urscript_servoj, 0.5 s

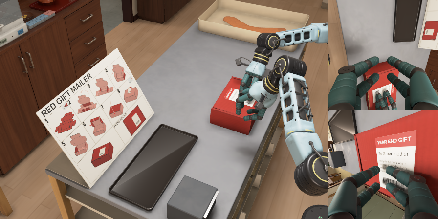R joints 88 28 -88 75 -67 60 -45, 571 2 933, 8 63 -78, -5 -77 -63, 10, tips 19 -14 131, 19 12 130, -19 12 130, -19 -14 131. L joints 80 48 -60 113 67 -100 -123, 525 192 1016, 47 1 -88, 88 2 47, 14, tips 19 15 131, 19 -15 131, -19 -15 131, -19 16 131. Torso joints 619. Base. Camera 333 1087 1764, 37 -67 -64, -88 -48 -1
servoj([1.5420, 0.4908, -1.5349, 1.3155, -1.1626, 1.0449, -0.7889]) # right
rq_move(233) # right
set_thumb([0.019, -0.014, 0.131]) # right
set_index([0.019, 0.012, 0.130]) # right
set_middle([-0.019, 0.012, 0.130]) # right
set_ring([-0.019, -0.014, 0.131]) # right
servoj([1.4021, 0.8449, -1.0414, 1.9717, 1.1747, -1.7446, -2.1475]) # left
rq_move(223) # left
set_thumb([0.019, 0.015, 0.131]) # left
set_index([0.019, -0.015, 0.131]) # left
set_middle([-0.019, -0.015, 0.131]) # left
set_ring([-0.019, 0.016, 0.131]) # left
set_torso([0.619])
set_base([0.000, 0.000, 0.0000])

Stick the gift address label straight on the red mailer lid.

servoj([1.5294, 0.4852, -1.5381, 1.3072, -1.1649, 1.0367, -0.7973]) # right
rq_move(217) # right
set_index([0.019, 0.019, 0.133]) # right
set_middle([-0.019, 0.020, 0.133]) # right
servoj([1.4027, 0.8446, -1.0434, 1.9665, 1.1728, -1.7458, -2.1506]) # left
set_base([0.000, 0.000, 0.0004])
